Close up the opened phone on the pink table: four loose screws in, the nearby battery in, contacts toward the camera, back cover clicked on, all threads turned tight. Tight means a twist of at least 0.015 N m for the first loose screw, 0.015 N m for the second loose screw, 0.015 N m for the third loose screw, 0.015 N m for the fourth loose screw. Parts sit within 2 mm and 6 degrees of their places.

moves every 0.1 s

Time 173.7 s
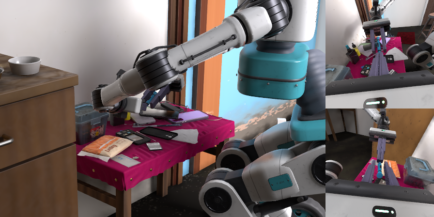C518 R484640681457531415411501545030e578594766 L482641677542536584589500455001e491580567

R501499503
R504497508
R508494517
R513490526
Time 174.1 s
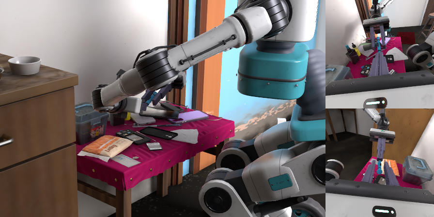C518 R486638687457531415411501545030e581593768 L482641677542536584589500455001e491580567

R515489532500501501500
R514489533501502502500
R506491531502506503500 L502501501499500500500
R496494527504513505500 L507504502498501501500
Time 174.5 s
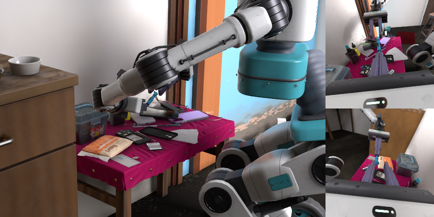C518 R490634701450532420415496552030e591587773 L483641678542536583589500455001e491580567

R486499522505520506500 L515508503496502503500
R478504517505525506500 L524512506494503504500e496492502
R474510510503528503470 L530516507492504505500e494490506
R472517503501529498500 L533518508491504505500e493489509
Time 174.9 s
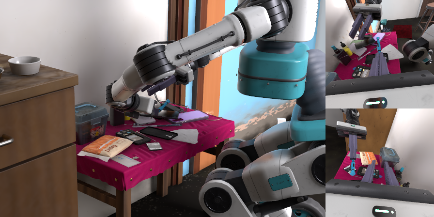C518 R481637707422532447441488580030e598587773 L494647680543547577587501450001e490577568

R474521497500525493500e468502498 L533518507491504505500
R479524493502519488500e456496498 L530516506492504505500
R483529491503515484500e450492496 L527514507493504504500
R484531489504510480500e442484493 L525517506493504504500
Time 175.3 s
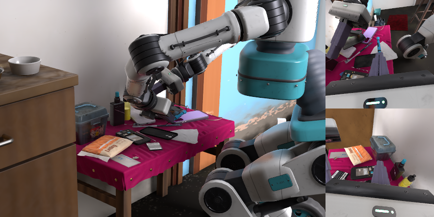C518 R472648703418549470463495593000e580587771 L507654683544559568584500445001e486572575

R485531488505504476500e437475489 L523520505493503504500
R489523491504500479500 L516522503495502502500
R494515494502499485500 L508524501498501501500
R498508497501500492500 L503522501
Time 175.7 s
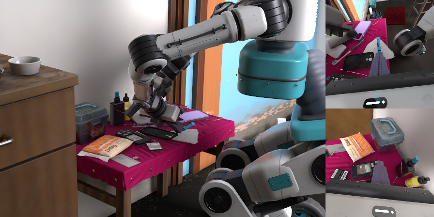C518 R467657700433570474463500593000e559577767 L513664684544564563582500443001e486574582

L501518501
R500500499 L500514500
L500510499
L500507500
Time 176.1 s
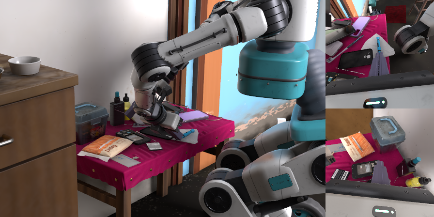C518 R467657699434571474463500593000e557576767 L513670684544564563582500443001e488579583

L500504500499500500515
hold
hold
hold
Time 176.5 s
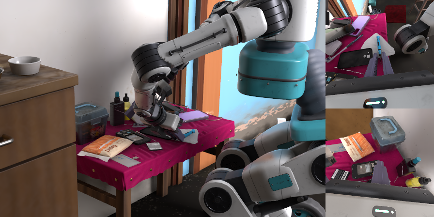C518 R467657699434571474463500593000e557576767 L513670684544564563582499443016e488580584

hold
hold
hold
L499497499
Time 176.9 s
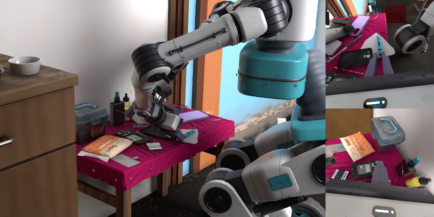C518 R467657699434571474463500593000e557576767 L513670684544564563582499443016e488580584

L497492497
L495486493501500500500
L495483491501499500540
L493483491504494499540
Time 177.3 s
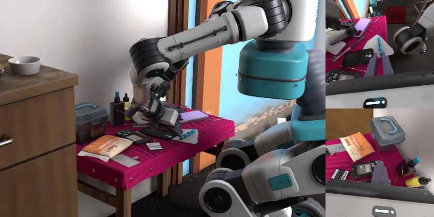C518 R467657699434570474463500593000e557576767 L511664682542563565583501445016e487576580

L492486492507489497540
L491490493509484495540
L489493493511479495528
L488496490510476496500
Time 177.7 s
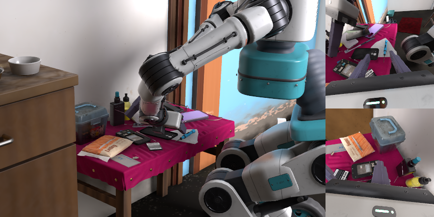C518 R467657699434571474463500593000e558576767 L507660678526551582595501469070e494582563

L486497487507475496500
L483498483503474497500
L481499479498475498500
L481499476493478499500
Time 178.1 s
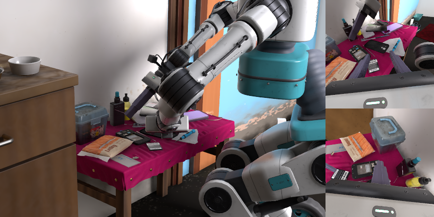C518 R467657699434570474463500593000e558576767 L499659670495550586600498507070e505587548

L482500474489482500500e489474493
L486500477489488500500e486474499
L491501483490494500500e487478503
L495501491e492487503
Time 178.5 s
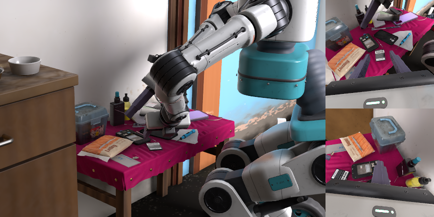C518 R467657699434571474463500593000e557576767 L493659661482562576597500523070e500576547

hold
hold
hold
L500503502500500500488
L499507504
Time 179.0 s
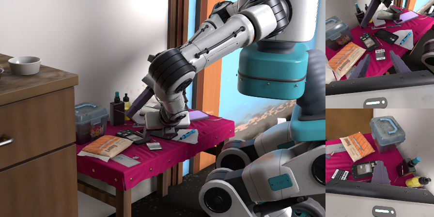C518 R467657699434571474463500593000e557576767 L493660661482562576597500522070e499576548

L498512507
L498516510499500499500
L498516510
L499514508
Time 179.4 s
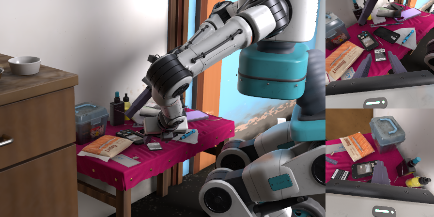C518 R467657699434571474464500593000e557576767 L493666665483563576597500522058e498580553

L499511505
L499508504
L499506502
L499504501
